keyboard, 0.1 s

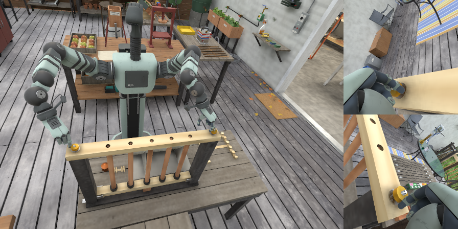R -339 652 473, 0 100 -1, 76 -1 -65, 36, tips 13 5 104, 11 69 105, 5 37 62, -8 34 55. L 265 650 629, 0 100 1, -86 0 51, 35, tips 13 -5 105, 14 -69 106, 5 -36 62, -8 -34 55. Base. Camera 1814, 10 68 73, 99 -15 0

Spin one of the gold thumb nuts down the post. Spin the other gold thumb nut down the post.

R> d4 w2 q1 x1 L> d3 f1 w3 q1 x1
